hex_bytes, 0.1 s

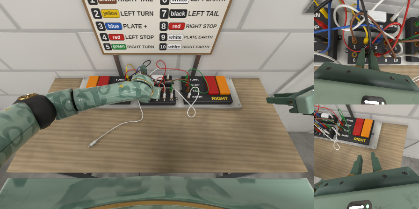R 402 396 278, -24 79 56, 91 -1 41, 26. L -35 538 406, 9 84 53, 98 1 -18, 11. Base. Head 0 57. Camera 606, 0 84 54, 100 0 0

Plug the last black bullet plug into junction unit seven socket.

800800800800800800C427DC7FC834800800800FFF800800800800800
